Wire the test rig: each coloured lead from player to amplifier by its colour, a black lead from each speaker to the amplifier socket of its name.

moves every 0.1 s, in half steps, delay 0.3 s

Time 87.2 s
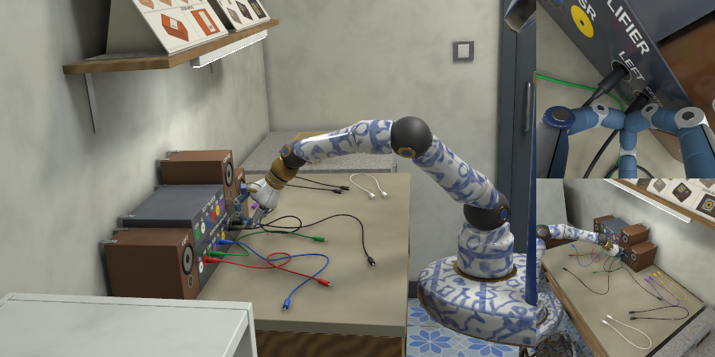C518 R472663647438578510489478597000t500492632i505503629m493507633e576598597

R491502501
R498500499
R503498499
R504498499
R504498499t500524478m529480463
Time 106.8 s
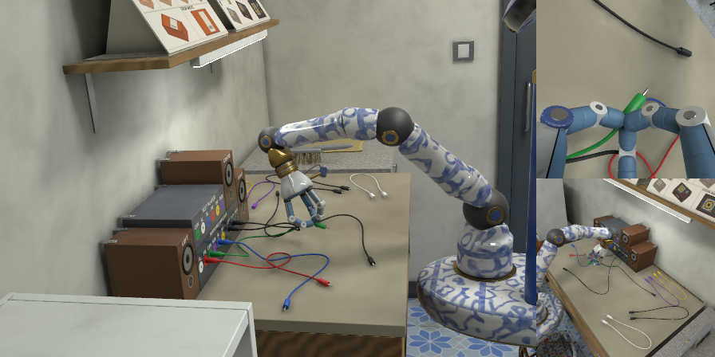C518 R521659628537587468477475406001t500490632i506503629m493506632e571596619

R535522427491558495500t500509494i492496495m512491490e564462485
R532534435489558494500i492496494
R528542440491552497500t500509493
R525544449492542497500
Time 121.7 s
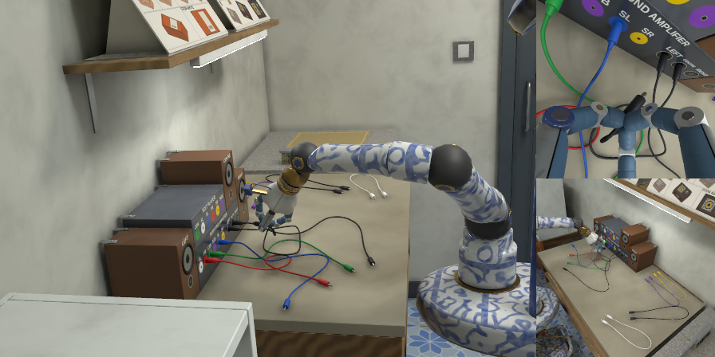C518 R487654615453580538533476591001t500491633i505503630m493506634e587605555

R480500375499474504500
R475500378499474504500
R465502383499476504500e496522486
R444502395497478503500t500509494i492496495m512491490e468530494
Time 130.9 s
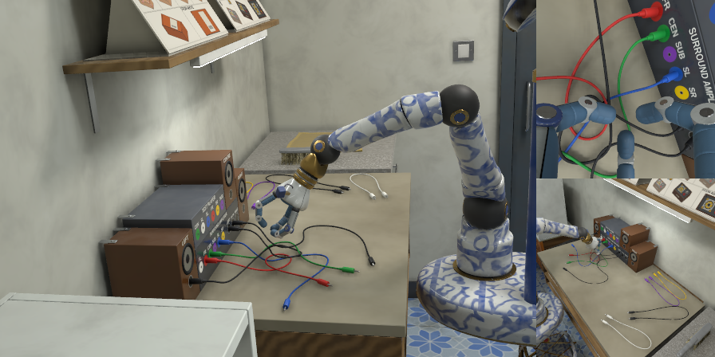C518 R492655614439578488454477586024t500480633i518510632m483510633e603581596

R573502609504452493500e481500544
R573502609506452494500e463508534
R573502609506452494500e449516532
R571504608506452494500e439522537
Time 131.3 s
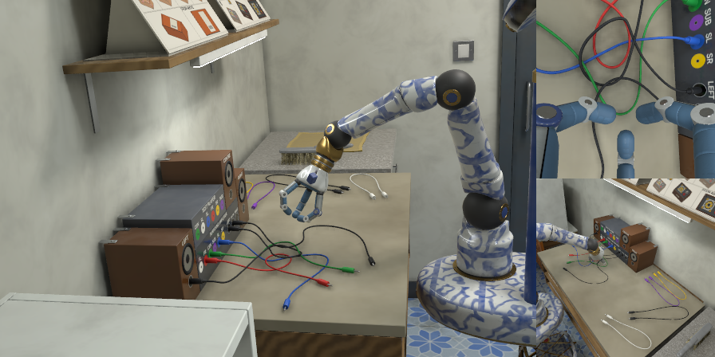C518 R509656636448581472428477565024t500480633i518510632m483510633e607576615

R573504611506450496500e434526546
R573504611506450496500e435530556
R575504611508452496500e441534564
R575506609507454498500e449538571
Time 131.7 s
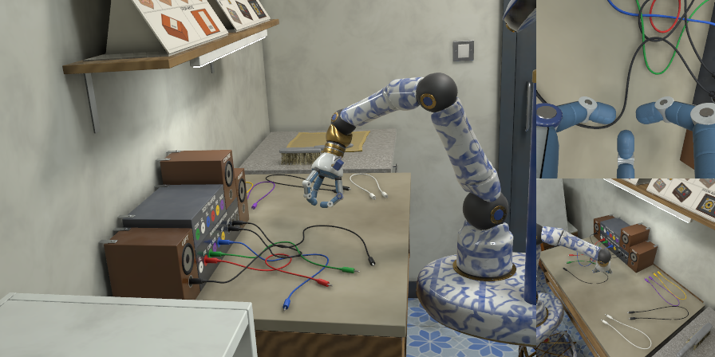C518 R525656658462583459410476535024t500480633i518510632m483510633e599578622

R575506609505456497500e457540578
R575504609505458497500e466542583
R574504607504460499500e478542585
R575506605504462499500e488544587
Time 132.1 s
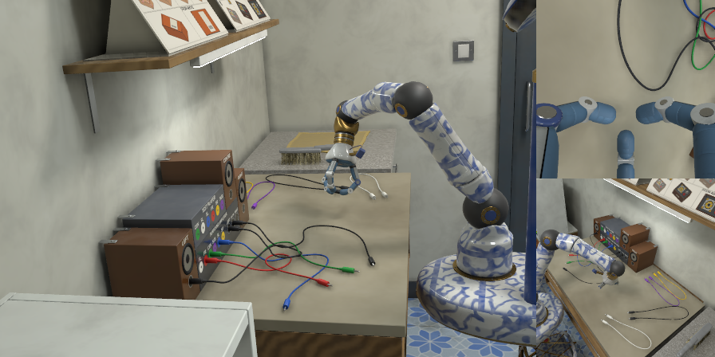C518 R541657681478585453403475501024t500480633i518510632m483510633e587585636

R576508606504464499500e496546589
R572510600502468501500e502548587
R560522585497474501500e509550585
R546536566491482501500e520546580
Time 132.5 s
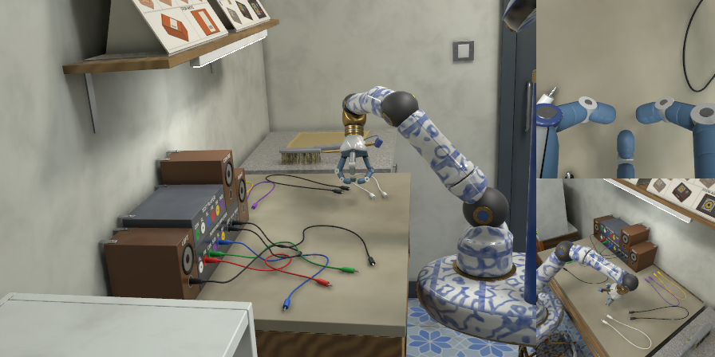C518 R558658704492587451407476473024t500480633i518510632m483510633e583593654

R530534542492490499500e518536559
R517524525
R508512509498500499500
hold
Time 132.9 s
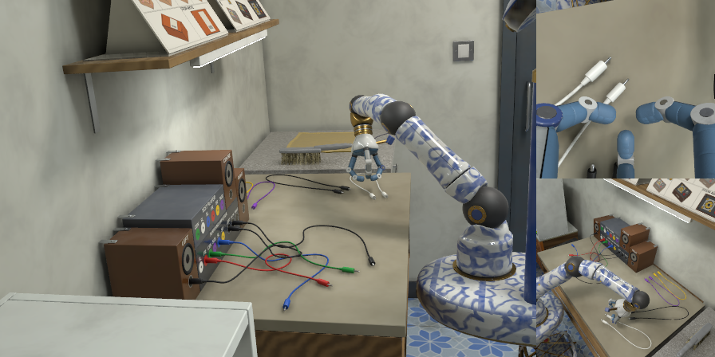C518 R570663720499584446413473458024t500480633i518510632m483510633e585604672

hold
hold
hold
R499506491
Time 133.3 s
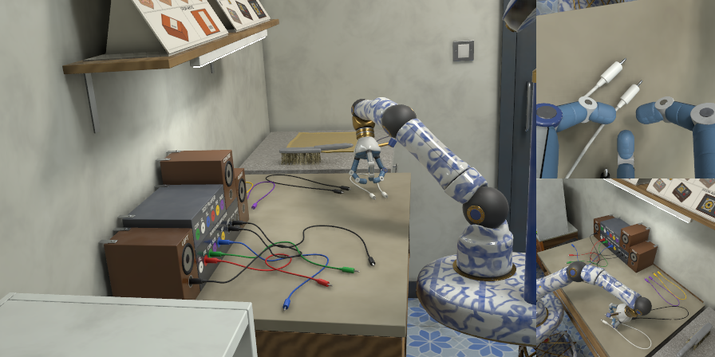C518 R571665722500584445413472458024t500480633i518510632m483510633e586607677

R499512483
R499520477
R497526476
R497526482
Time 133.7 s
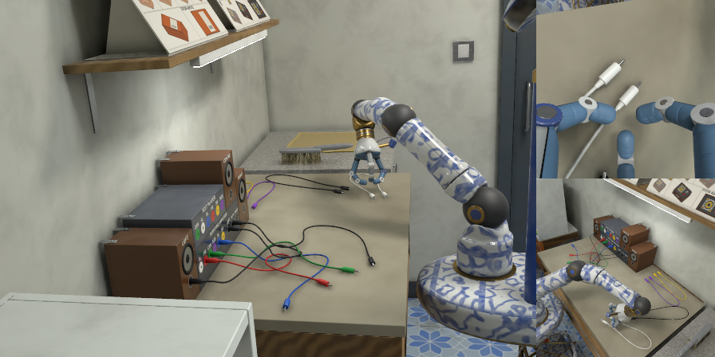C518 R571666721500584445413473458024t500480633i518510632m483510633e586607676

R499526491
R501522496
R501516498
R500510500t500499500
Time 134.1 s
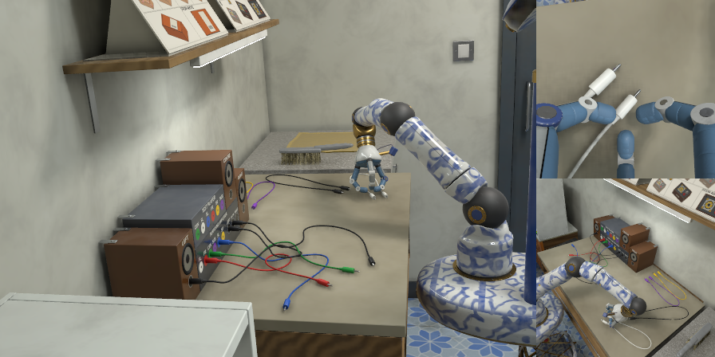C518 R571671717500584445413472458024t500480633i518510632m483510633e584604673

hold
Rt500498501
hold
Rt500499501i499500500m501499500
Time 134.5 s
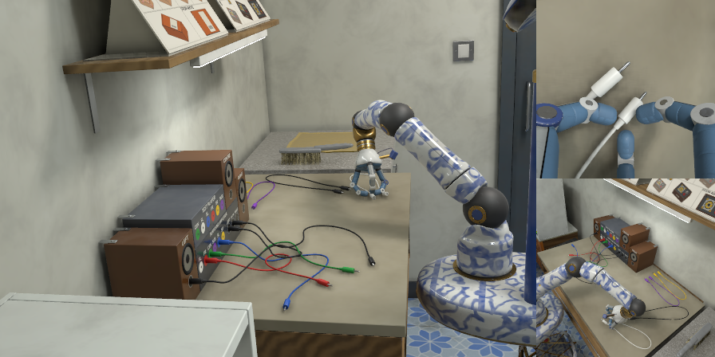C518 R571674717500584446413473458023t500481632i518510632m483510633e584605673

Rt500504501i496498500m504497500
R500504500499500502500
Rt500504501i496498500m504498500
Rt500504500i496497500m504498500
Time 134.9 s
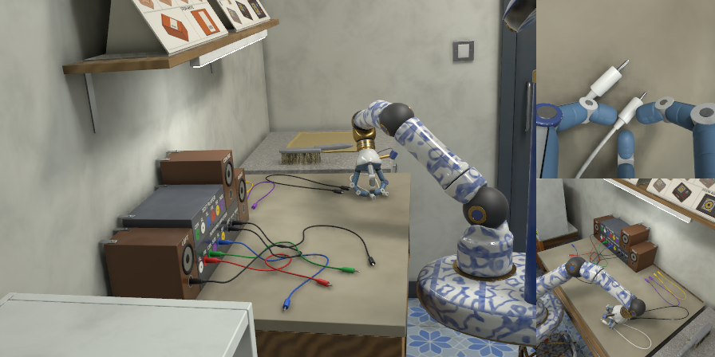C518 R571674717501584446413473458023t500481632i517510632m483510632e584605673

R499504497t500504500i496498500m504498500
Rt500504500i496497500m504498500
Rt500499500i501500500m504498500
Ri501500500m505497500
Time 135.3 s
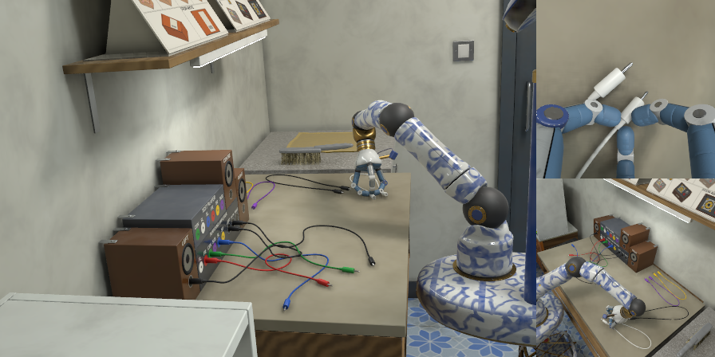C518 R571674717500584446413473458012t500487632i513507632m488507633e584605673

Rt500502498i497498498m502499498
Rt500505498i494497497m504497496
hold
hold
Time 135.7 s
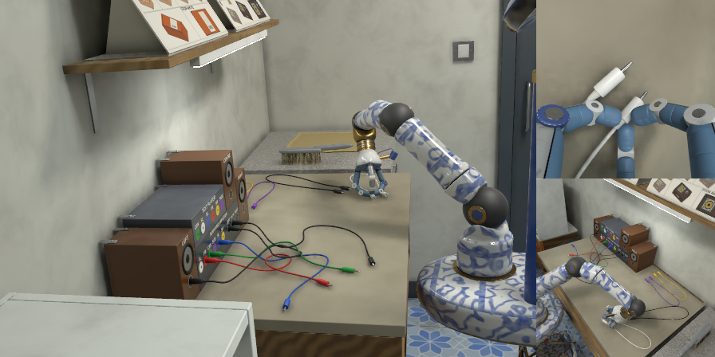C518 R571674717500584446413473458010t500486632i513507632m491505633e584605673

Ri496498499m504497496
Rt500505497
Rm505496496
R500494500t500503498i499499501m504497497
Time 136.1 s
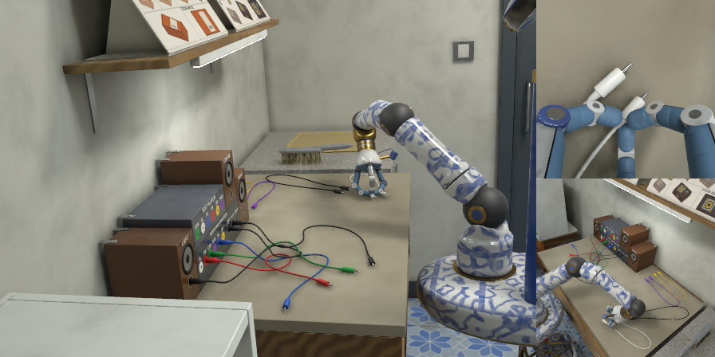C518 R571674717500584446413473458006t500487633i509505629m491506632e584605673

R500484500t500504498i498499501
R500474500i498499499m505496496
R500466500t500505497i497498499m506495496
R500462500t500505497i497498498m506495495
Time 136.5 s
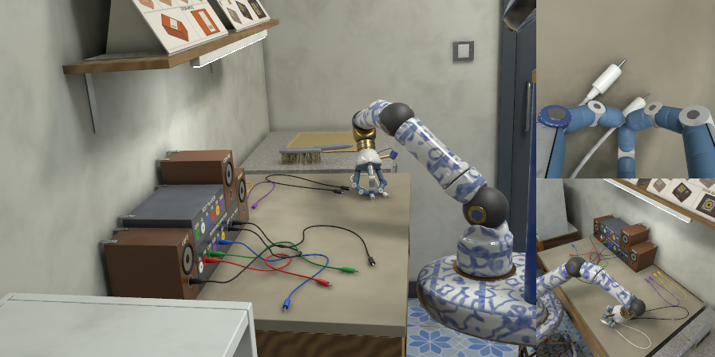C518 R571673717500584445414473458004t500488632i508505630m492506632e584605673

R500460500i498499500m505495496e502494494
R500462500t500505497i497499499m507494495
R500466500t500506496i496498498m508494494
R502476501t500507496m509493493
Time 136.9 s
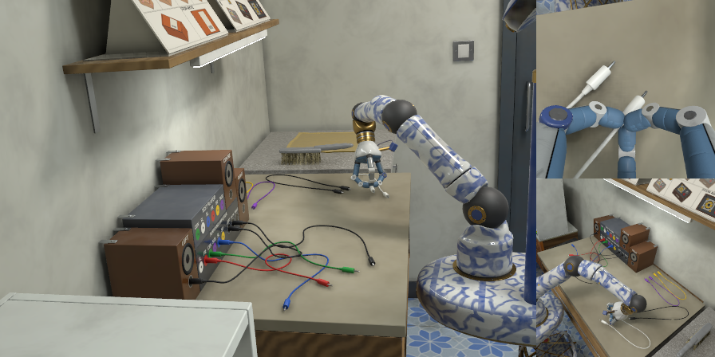C518 R571666717500584446413473458002t500490632i506503629m492506632e586603672

Ri496498497
hold
Ri495498497
hold
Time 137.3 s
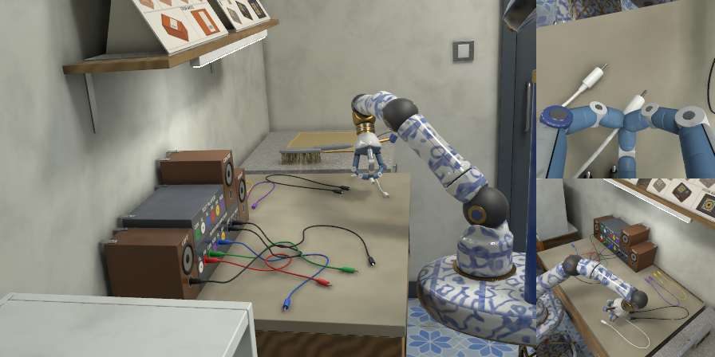C518 R571660717500584446413473458001t500490632i506503629m492506633e586602671

R494494492502500501500
R485484480506502500500
R466480455507508498500
R448482430504516499500
R434488413501524498500e494458422
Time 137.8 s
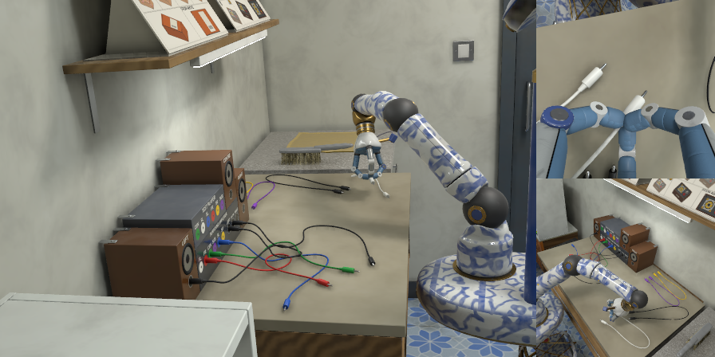C518 R571660716500584446413473458001t500490632i505503630m492506633e586601671

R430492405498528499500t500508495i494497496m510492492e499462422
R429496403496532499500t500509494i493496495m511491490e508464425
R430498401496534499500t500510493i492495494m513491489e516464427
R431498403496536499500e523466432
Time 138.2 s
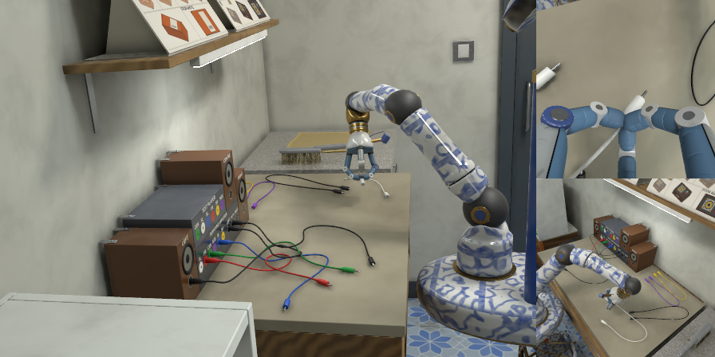C518 R560656703495586449409475467001t500491632i505503630m492506633e586593657

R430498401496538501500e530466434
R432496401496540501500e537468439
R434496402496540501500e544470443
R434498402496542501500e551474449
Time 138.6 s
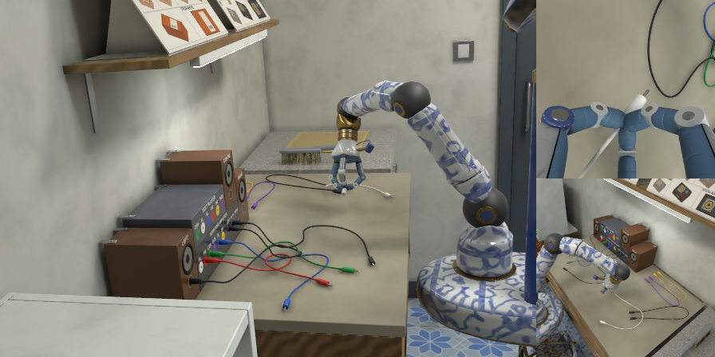C518 R545656682484585450403476491001t500491633i505503630m493506633e589585641

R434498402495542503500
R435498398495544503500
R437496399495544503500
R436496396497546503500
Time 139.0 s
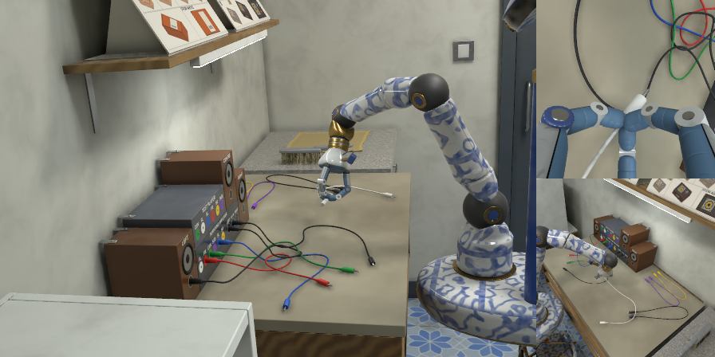C518 R530656661469584455405476520001t500491633i505503630m493506633e597579629

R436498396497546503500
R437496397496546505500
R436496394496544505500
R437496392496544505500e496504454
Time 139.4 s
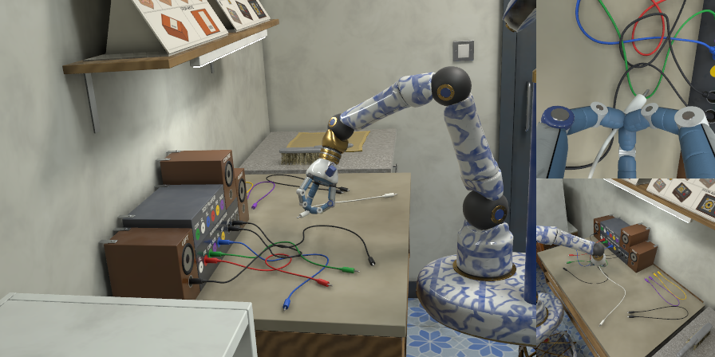C518 R515656639455582464417477550001t500491633i505503630m493506633e608575623

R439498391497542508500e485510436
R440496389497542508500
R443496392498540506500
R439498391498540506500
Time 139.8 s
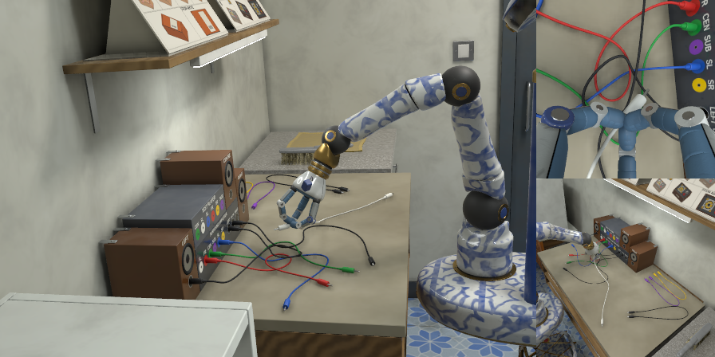C518 R502656617445581479438478575001t500491633i505503630m493506633e610575616

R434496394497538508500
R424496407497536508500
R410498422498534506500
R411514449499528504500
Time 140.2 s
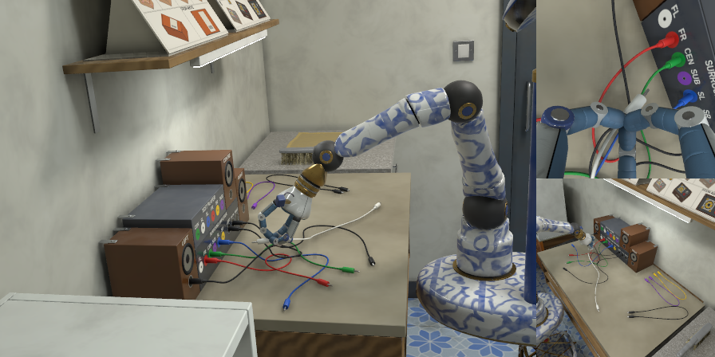C518 R489655594438579495465477591001t500491633i505503630m493506633e605581595

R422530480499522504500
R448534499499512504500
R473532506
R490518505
